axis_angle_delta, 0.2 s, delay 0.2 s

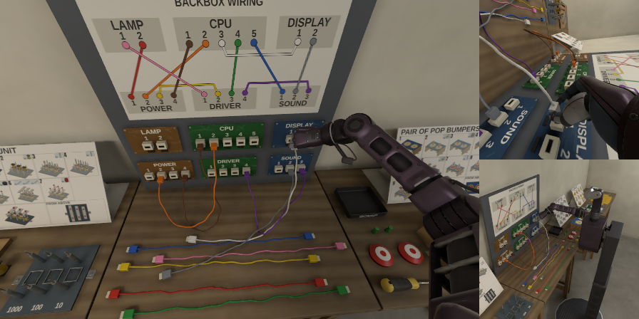R 618 -231 1118, 66 6 -75, -3 100 5, 7, tips 13 26 105, 13 53 106, 6 38 53, -9 36 46, -19 35 42. Base. Head -4 43. Camera 134 -10 1527, 73 -6 -68, -8 -100 0

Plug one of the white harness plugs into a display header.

position: 0.6 0.0 0.0; rotation: -0.62 0.40 0.67 3.0; gripper: 0.0; thumb: 0.1 1.4 -0.4; index: 0.2 -1.4 -0.5; middle: 0.0 0.0 0.0; ring: 0.0 0.0 0.0; little: 0.0 0.0 0.0
base: 0.0 0.0 0.0
head: -0.1 0.0
